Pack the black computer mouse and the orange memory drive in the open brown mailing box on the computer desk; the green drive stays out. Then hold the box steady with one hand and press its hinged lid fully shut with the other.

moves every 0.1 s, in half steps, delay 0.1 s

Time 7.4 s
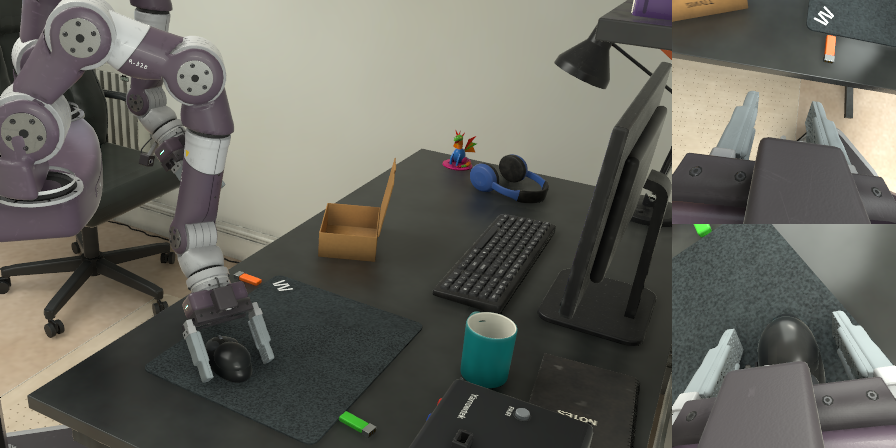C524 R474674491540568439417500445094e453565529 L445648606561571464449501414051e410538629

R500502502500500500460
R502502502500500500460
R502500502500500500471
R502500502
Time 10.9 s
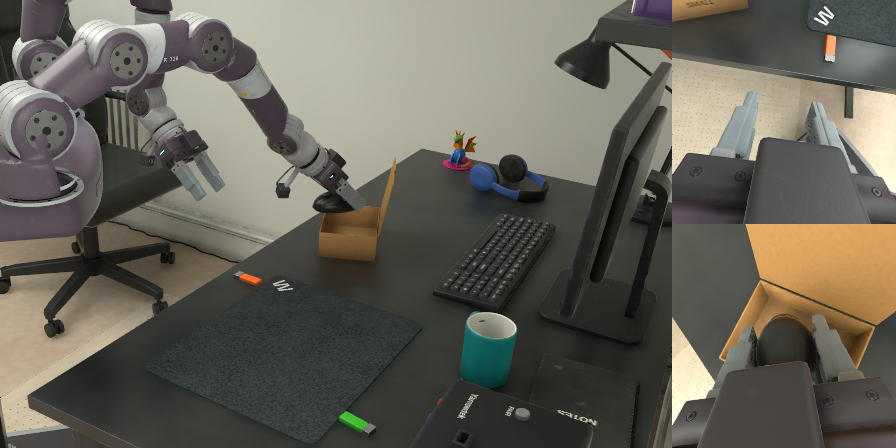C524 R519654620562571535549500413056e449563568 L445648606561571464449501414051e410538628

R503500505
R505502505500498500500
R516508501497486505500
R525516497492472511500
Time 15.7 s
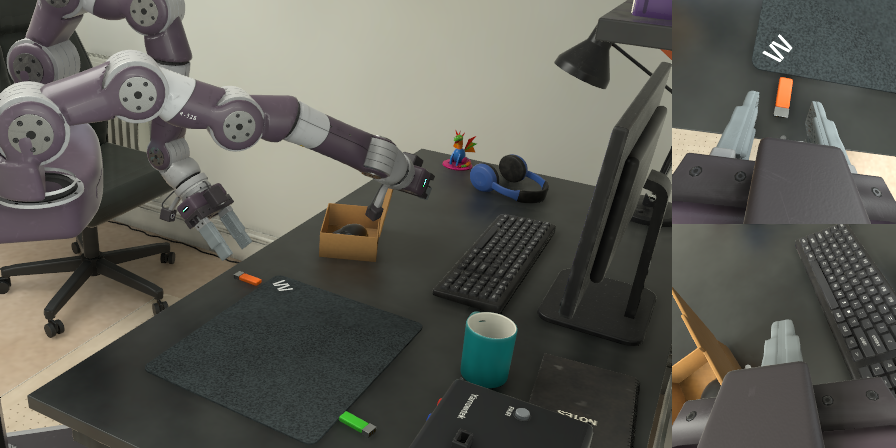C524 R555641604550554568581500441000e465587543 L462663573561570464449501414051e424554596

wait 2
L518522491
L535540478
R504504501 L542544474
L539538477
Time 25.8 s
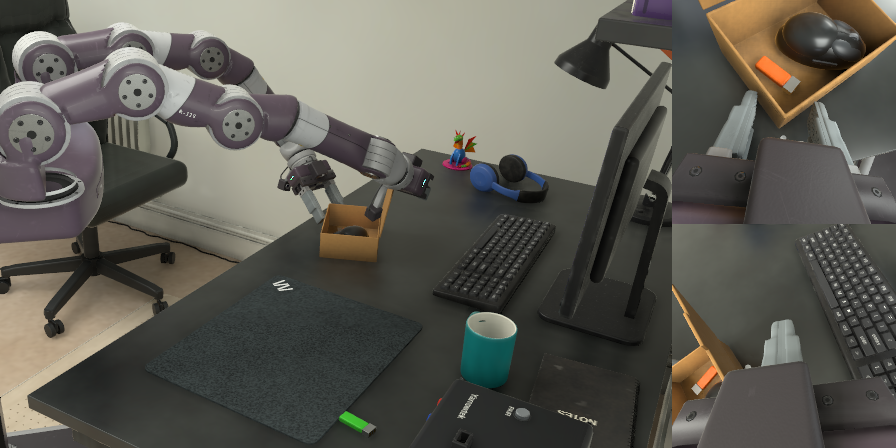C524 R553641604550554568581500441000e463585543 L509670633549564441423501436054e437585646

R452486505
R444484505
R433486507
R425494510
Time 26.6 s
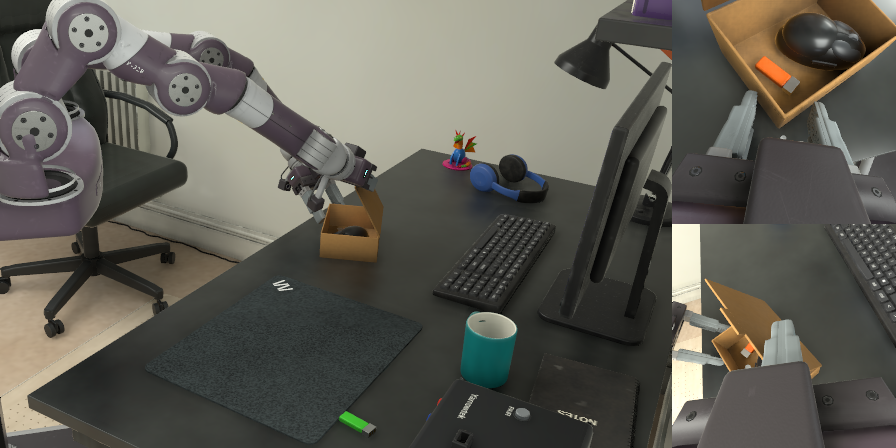C524 R525639605550554567580500440000e444573541 L509670632549564441423501436054e437586646

R441554509e466516497
R449564508e478520500 L504502501
R462568507
R473564505e495530503
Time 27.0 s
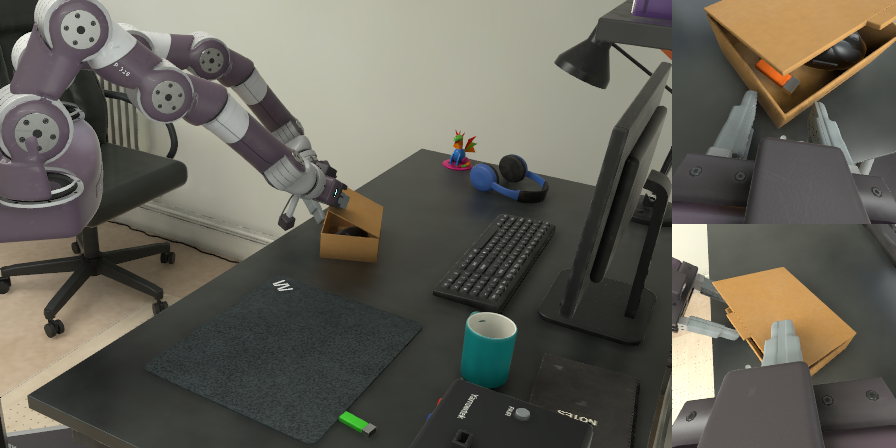C524 R513650607550554568580500441000e437576541 L509670632549564441423501436054e437586645

R485550503e503518505
R496532501e507510504
R500522502e506504501 L504502501
R502512502e504500501
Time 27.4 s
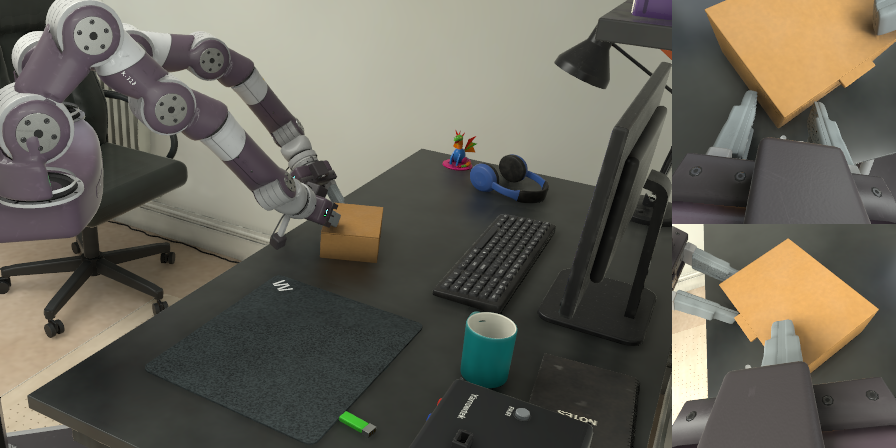C524 R510659607550553568581500441000e438582542 L510670632549564441423501436055e437586645

hold
hold
R500512500
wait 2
R492476490497506504500
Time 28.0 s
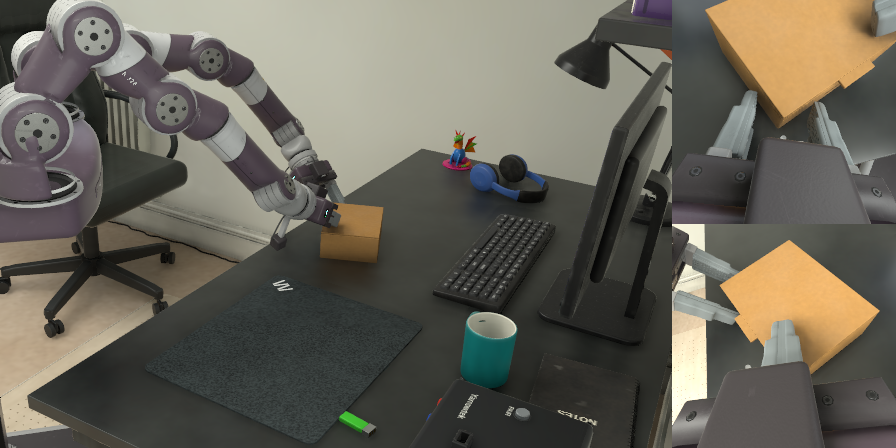C524 R510659607550553568581500441000e438582542 L510670632549564441423501436054e437586645

R480438476497510504500 L499502506500500502524
R470422464500516500500 L474486528
R461432451498520500540 L451470552
R454444444498520502540 L442454558
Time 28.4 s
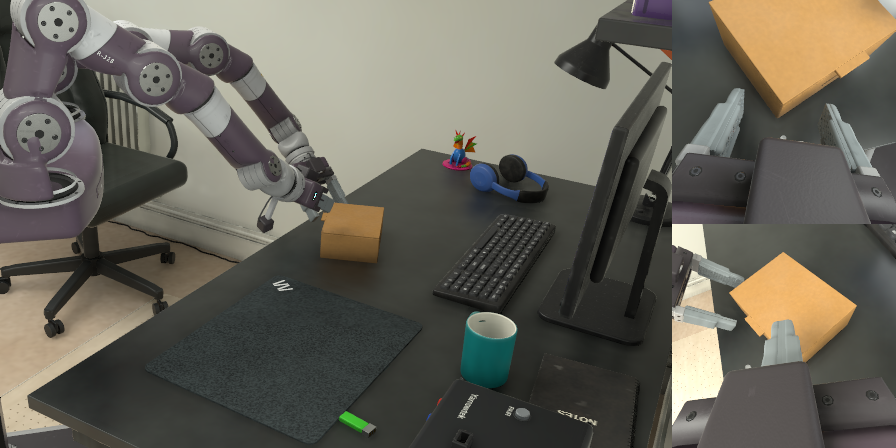C524 R505647600556554563575500434003e432569540 L506668635549565441423500436078e437584647

R452454442500520502540 L443444552
R461470450500518500520 L448434539
R475482462500512502500 L453432532
R489492482 L467452522
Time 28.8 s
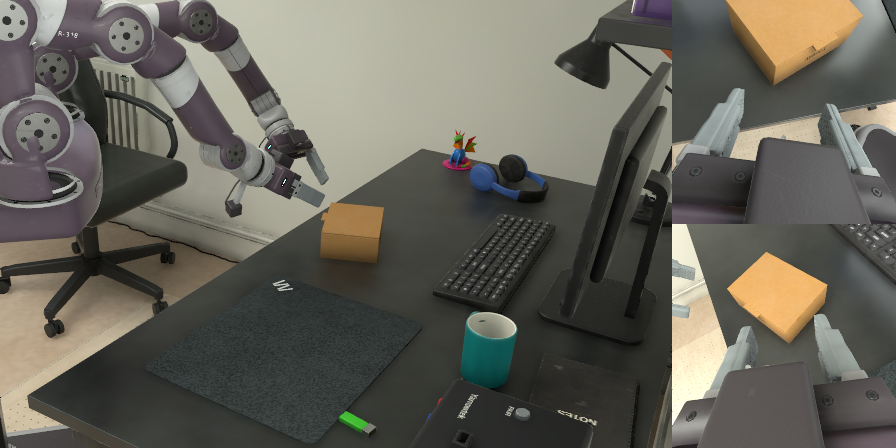C524 R495637587564554555564500424060e422551534 L493653646550564442424501436078e428564654

L484474511
R502502502 L495492505
L499500504
hold
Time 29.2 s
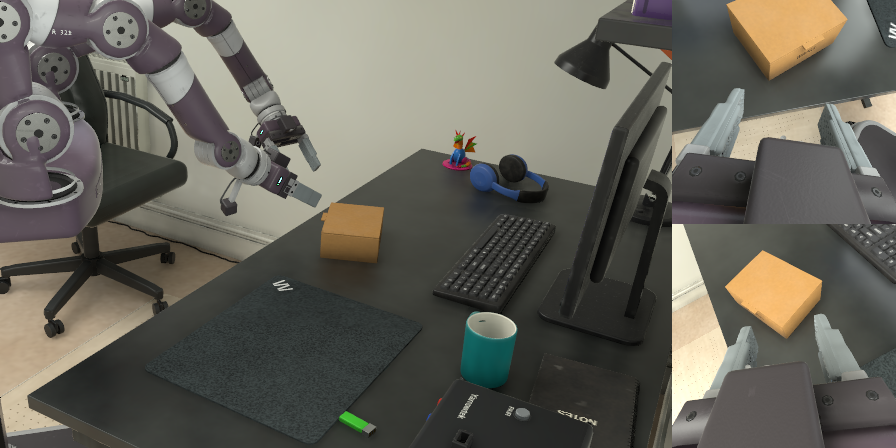C524 R495637587564554554564501423060e422551534 L490650647549565442423500436078e426561655

hold
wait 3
L504502501
hold
hold
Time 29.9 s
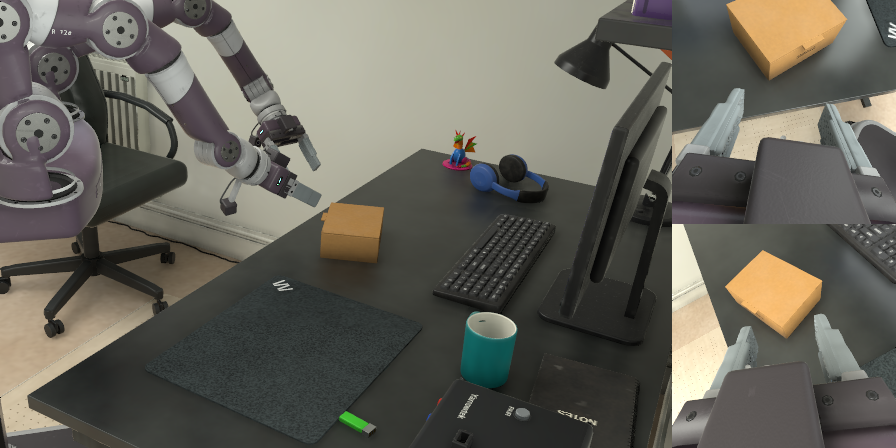C524 R495637587564554554564501423060e422551534 L490649647549565441423500436078e426561655

hold
hold
hold
hold
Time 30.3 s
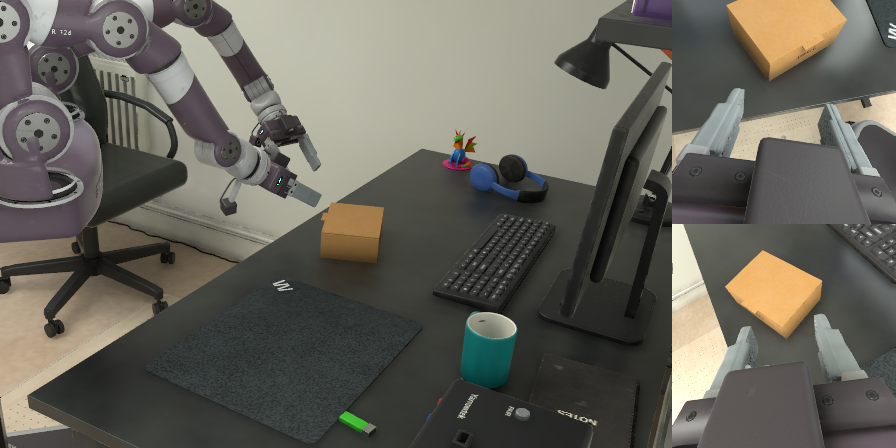C524 R495637587564554554564501423060e422551534 L490649647549565441423500436078e426561655

hold
hold
hold
hold
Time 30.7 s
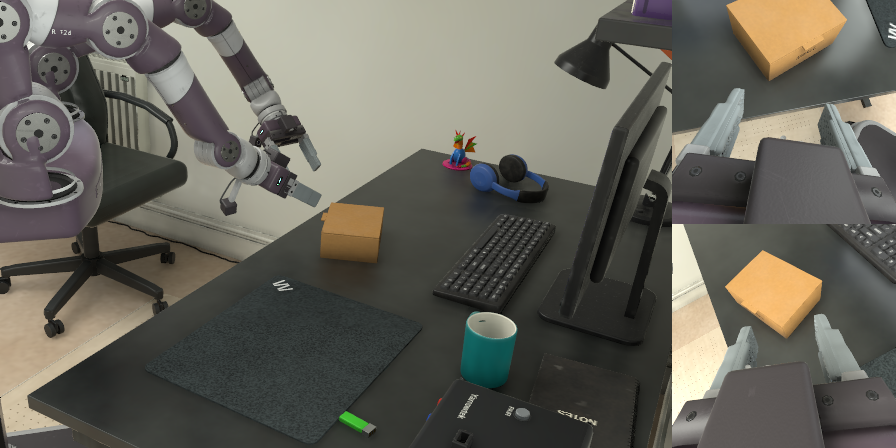C524 R495637587564554554564501423060e422551534 L490649647549565441423500436078e426561655

done
